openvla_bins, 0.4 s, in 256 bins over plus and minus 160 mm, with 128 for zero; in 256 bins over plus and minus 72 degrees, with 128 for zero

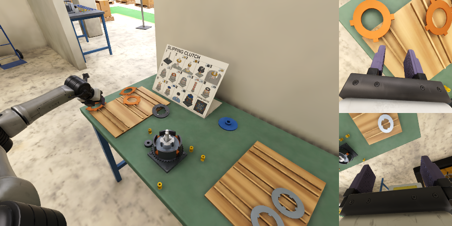R 320 63 198, 0 76 65, 51 56 -65, 94. L -366 -58 848, 7 29 96, 100 -9 -4, 40. Base. Camera 614, 0 -76 -65

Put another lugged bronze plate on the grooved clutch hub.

128 128 128 128 128 128 255 71 119 168 132 116 115 108 128 128 128
